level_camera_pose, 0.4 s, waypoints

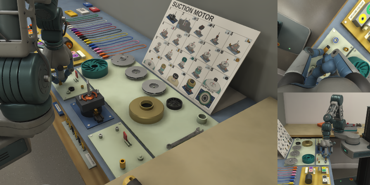R -297 513 805, -10 97 20, 89 0 46, 3, tips 0 -12 158, -15 0 128, 0 9 158, 23 0 97. Base. Camera 1349, 1 58 81, 100 -1 0
R426628451490597520589500546003t500500500i500500500m500500500r500500500 B500500500

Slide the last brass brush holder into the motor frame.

R426626451489597520588500548000t500513493i497500497m500484490r501500501
